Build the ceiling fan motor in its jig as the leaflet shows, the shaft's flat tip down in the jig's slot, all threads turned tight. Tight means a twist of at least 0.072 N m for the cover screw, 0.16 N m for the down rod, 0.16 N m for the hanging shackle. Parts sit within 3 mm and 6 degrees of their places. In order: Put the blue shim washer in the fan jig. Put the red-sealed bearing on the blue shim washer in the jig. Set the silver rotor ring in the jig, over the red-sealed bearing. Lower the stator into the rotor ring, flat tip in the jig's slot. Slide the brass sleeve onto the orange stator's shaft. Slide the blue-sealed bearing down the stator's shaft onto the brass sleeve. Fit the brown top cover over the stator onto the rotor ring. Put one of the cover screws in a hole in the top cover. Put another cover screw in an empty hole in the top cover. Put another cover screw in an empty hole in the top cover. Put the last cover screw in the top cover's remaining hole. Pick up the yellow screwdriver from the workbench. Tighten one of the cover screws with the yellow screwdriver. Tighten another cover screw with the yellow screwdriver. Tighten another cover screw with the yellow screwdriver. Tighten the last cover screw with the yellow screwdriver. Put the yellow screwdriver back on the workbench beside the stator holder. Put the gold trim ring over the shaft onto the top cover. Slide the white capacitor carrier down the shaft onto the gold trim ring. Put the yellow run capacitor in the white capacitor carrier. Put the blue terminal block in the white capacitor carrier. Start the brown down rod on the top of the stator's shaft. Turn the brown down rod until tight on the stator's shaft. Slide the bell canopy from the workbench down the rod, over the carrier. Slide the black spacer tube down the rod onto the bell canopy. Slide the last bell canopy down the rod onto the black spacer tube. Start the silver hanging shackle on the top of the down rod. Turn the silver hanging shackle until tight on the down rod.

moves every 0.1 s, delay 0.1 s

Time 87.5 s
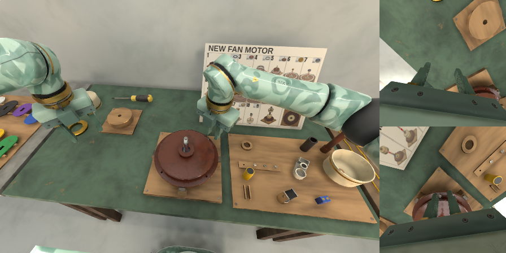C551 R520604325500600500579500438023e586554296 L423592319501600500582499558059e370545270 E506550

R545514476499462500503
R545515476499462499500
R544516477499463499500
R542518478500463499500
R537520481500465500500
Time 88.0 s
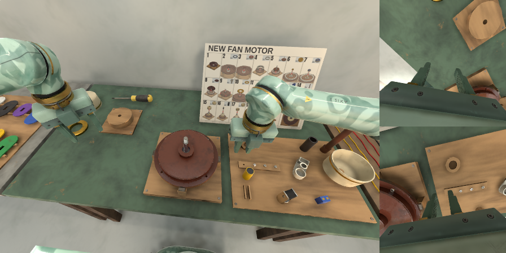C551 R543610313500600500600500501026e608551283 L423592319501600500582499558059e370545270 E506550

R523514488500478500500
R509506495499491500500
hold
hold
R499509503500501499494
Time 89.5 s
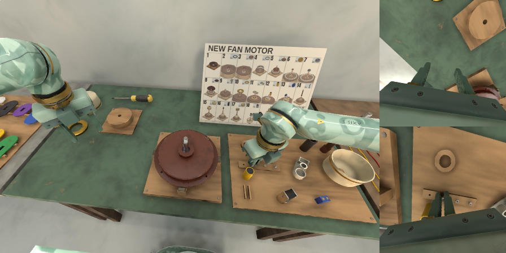C551 R552623310500600500594500534008e615554276 L423592319501600500582499558059e370545270 E506550

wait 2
R498485500501499500500
R494470501501497500500
R481464504500496500500
R468468508499495500500
R458472511499494500500
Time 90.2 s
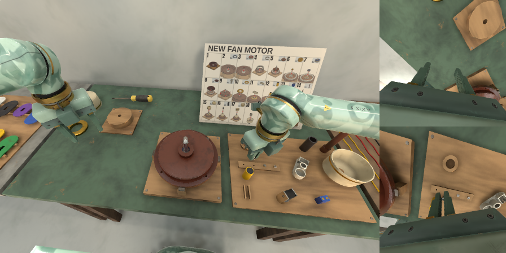C551 R547611311500600500593500538008e613549279 L423592319501600501582499558059e370545270 E506550

R455475512500493500500
R454477511500493500500
R453479511500494501500
R451483512501494501500
R450488513501494500500
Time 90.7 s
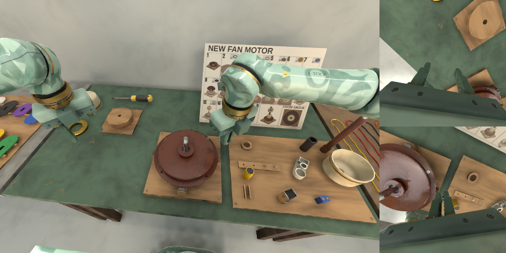C551 R524598317500600500588500548008e594542293 L423592319501600500582499558059e370545270 E506550

R450494513501493500500
R449499514500493501500
R449504514500494501500
R449507514501494500500
R450510513501494500500
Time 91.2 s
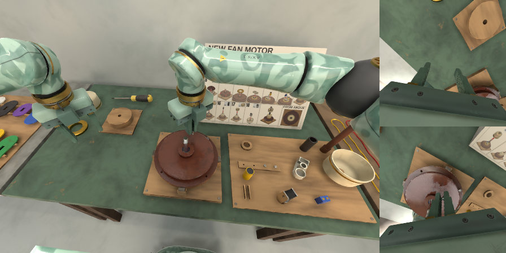C551 R497596324501600499582500558008e568539301 L423592319501600500582499558059e370545270 E506550

R454511512501494501500
R471511508501496501500
R488510504501498501500
hold
hold
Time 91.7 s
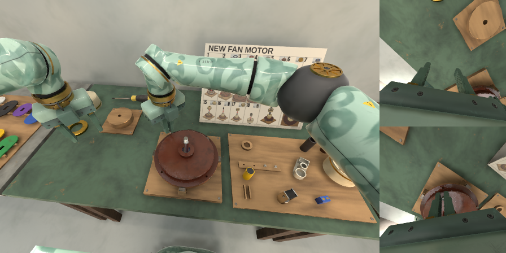C551 R481601328500600500577500564008e548541301 L423592319501600500582499558059e370545270 E506550

hold
hold
R498511504
R496520507
R496523505
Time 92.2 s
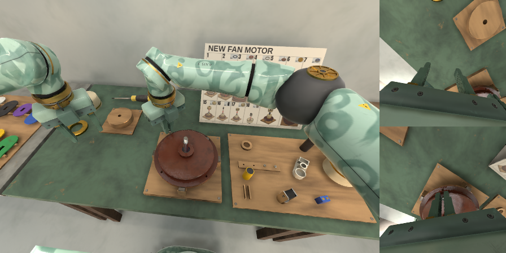C551 R481604329500600500577500564008e547542301 L423592319501600501582499558059e370545270 E506550

R498519502
R500512500
hold
hold
hold
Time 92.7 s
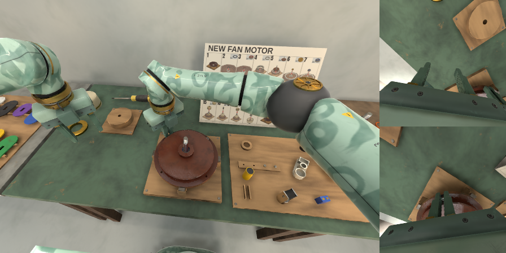C551 R480610330500600500577500564008e545547300 L423592319501600500582499558059e370545270 E506550

R500502499
R500504499500499500511
hold
hold
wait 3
R502488499500498500500
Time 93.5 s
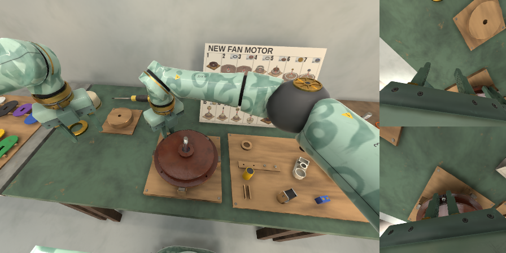C551 R480610330500600500577500564019e545547300 L423592319501600500582499558059e370545270 E506550

R507473497500495500503e510484503
R522467493501490500500e527480505
R537472489500487500500
R547478487500486500500
R550485485499486499500
